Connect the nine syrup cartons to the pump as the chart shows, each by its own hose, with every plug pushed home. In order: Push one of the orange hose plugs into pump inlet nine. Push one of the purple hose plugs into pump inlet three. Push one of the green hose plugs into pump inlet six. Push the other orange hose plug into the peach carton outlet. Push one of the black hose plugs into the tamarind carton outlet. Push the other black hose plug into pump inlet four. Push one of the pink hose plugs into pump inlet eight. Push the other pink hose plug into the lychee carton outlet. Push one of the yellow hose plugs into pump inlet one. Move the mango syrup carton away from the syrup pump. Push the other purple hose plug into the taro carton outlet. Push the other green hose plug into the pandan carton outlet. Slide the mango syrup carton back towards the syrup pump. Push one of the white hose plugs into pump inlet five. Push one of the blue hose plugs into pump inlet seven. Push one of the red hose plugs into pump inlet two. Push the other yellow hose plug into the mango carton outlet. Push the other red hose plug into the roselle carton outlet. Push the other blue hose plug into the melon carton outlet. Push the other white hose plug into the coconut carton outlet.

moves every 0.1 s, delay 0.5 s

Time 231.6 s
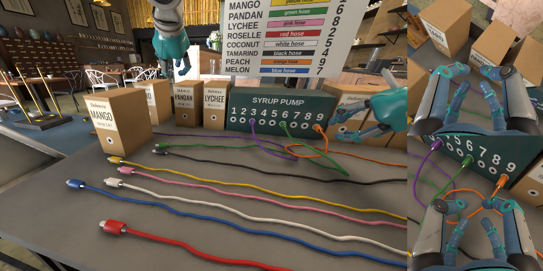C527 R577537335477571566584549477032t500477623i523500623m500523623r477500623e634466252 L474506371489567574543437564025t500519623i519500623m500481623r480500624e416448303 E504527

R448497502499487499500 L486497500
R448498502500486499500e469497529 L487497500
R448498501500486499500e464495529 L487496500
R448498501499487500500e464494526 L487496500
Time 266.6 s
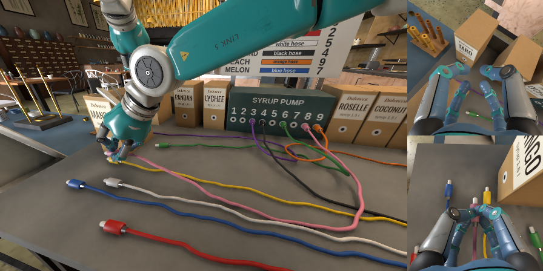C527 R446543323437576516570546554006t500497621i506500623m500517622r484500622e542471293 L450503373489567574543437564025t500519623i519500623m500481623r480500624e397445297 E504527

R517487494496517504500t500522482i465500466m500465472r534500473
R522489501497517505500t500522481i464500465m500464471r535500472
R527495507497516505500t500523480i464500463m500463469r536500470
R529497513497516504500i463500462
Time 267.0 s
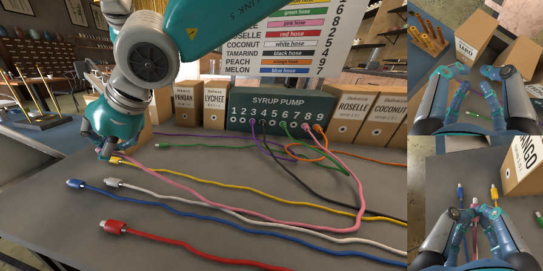C527 R447535314439575524577551538006t500497620i506500622m500516622r484500622e545462294 L450502373489566574543436564025t500519623i519500623m500481623r480500624e397445297 E504527

R530498516497516504500
R529498517498516505500
R528499519498516505500e524512500
R526500521498516505500e520509499
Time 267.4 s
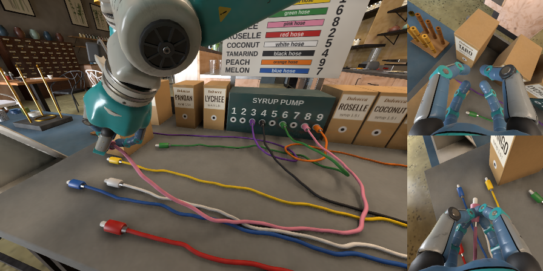C527 R454531313441573534580557518006t500498620i506500622m500516622r484500622e553463296 L450503373489567574543436564025t500519623i519500623m500481623r480500624e397445297 E504527

R525499522499516505500e519510498
R525498523500516505500e517510498
R525500523500516505500e515510498
R524500524499516505500
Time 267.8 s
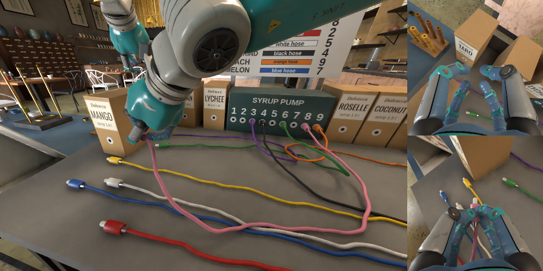C527 R467530320445570545578563496005t500498620i506500622m500516622r484500622e565469297 L450503373489567574543436564025t500519623i519500623m500481623r480500624e397445297 E504527

R522500525500516505500
R521502525500516505500m500463468e507508498
R519505526501517506500i464500463m500463469e502507499
R518508529501517506500t500518486i469500473m500469478r530501479
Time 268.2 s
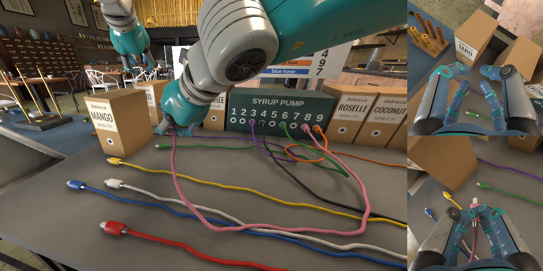C527 R479531330452567556569569477005t500498620i506500622m500516622r484500622e573473296 L450503373489566574543436564025t500519623i519500623m500481623r480500624e397445297 E504527

R516510529501517505500t500517488i470500475m501470480r528501481
R515510530502517505500t500517487m501470479
R514511530503517505500t500518486i468500472m501468477r530501479
R514512529502516505500r530501479
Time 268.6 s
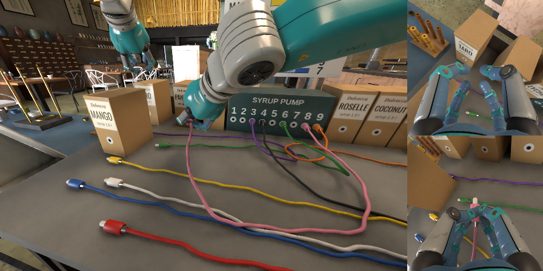C527 R489532342462564566556573461005t500498620i506500622m500516622r484500622e578477295 L450502373489566574543436564025t500519623i519500623m500481623r480500624e397445297 E504527

R512512528501513504500m501468477r530501479e487512499
R510513526501509503500m501468477r530501479e487510499
R507514523m501468477r530501479e489511498
R506513518501502500500m501468477r530501479e491509498
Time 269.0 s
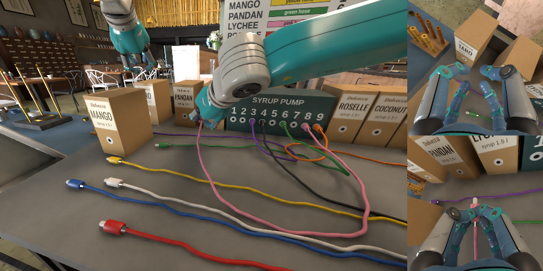C527 R498537357477560577535579449005t500498620i506500623m500517622r484500622e575486294 L450502373489567574543436564025t500519623i519500623m500481623r480500624e397445297 E504527

R503506509m501468477r530501479e494504499
Rm501468477r530501479
Ri469500473m501469478r529501480
Rt500517487i470500474m501470479r528501481
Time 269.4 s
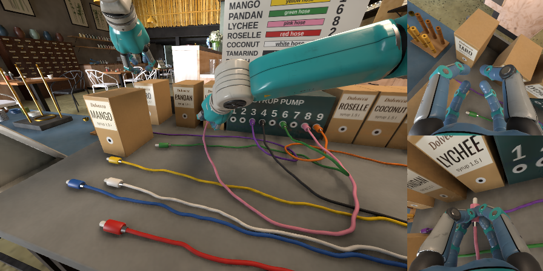C527 R503543369488557581522581446005t500498620i506500623m500516622r484500622e570491294 L450502373489567574543436564025t500519623i519500623m500481623r480500624e397445297 E504527

Rm501470479r528501481
R501499501m501470479r528501481
R502499506m501470479r528501481
R502499510501500500500m501470479r528501481
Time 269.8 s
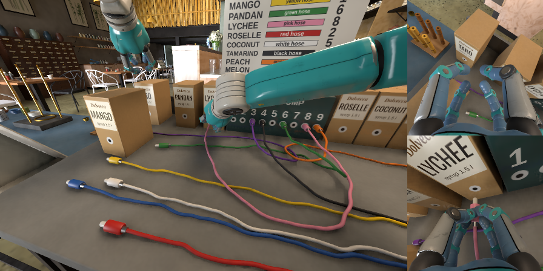C527 R504546373489557581521581446005t500498620i506500623m500516622r484500622e569492293 L450503373489567574543436564025t500519623i519500623m500481623r480500624e397445297 E504527

R502499510m501470479r528501481
R502499508m501470479r528501481
R502498507m501470479r528501481
R502498507m501470478r528501481
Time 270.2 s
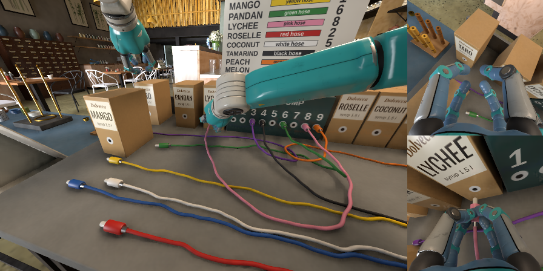C527 R504546374488557581521581446005t500498620i506500623m500517622r484500622e569492293 L450503373489567574543436564025t500519623i519500623m500481623r480500624e397445297 E504527

R502498507t500518486i469500473m501469477r529501480
R503498509t500520484i466500468m501466473r533501476
R504498511500501500500t500522480i463500462m501463468r536501471
R504498512t500524478i462500459m501461465r537501468
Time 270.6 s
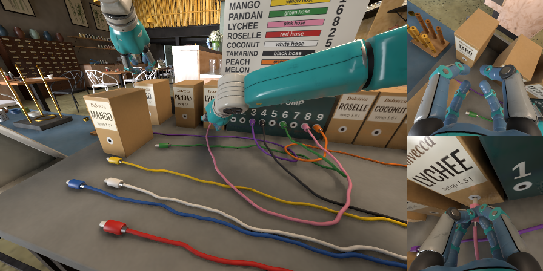C527 R505547378488556582521582447005t500498620i506500623m500517622r484500622e567493293 L450503373489567574543437564025t500519623i519500623m500481623r480500624e397445297 E504527

Rm501461465r537501468
Rt500523479m500461467r538500467
R503499506
hold
